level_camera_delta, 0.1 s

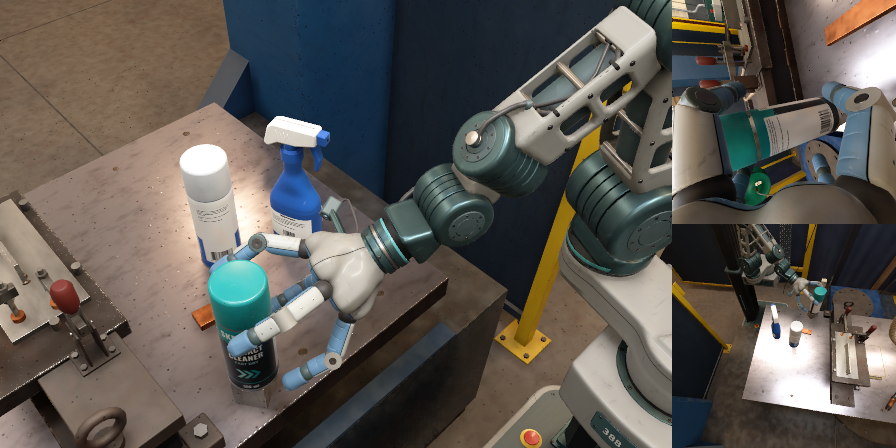R -93 617 434, -84 48 -27, 54 62 -57, 133, tips 0 -76 157, 76 0 157, 0 76 157, -76 0 157. Camera 757, 0 72 69, 100 1 0

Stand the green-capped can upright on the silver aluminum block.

R531474509500500500499t500500500i500500500m500500500r499500500
